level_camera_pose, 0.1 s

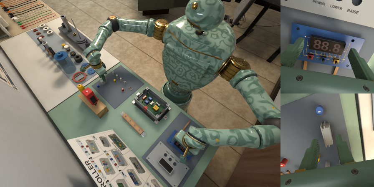R -259 694 535, 1 100 0, -66 1 75, 32. L 219 711 101, 0 100 0, -71 1 70, 86. Base. Camera 1616, 0 86 51, 100 0 0
R435674384501600500434501575032 L555678275500600500429501570086 B500500500

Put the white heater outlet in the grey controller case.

R435675384500600500434500575032
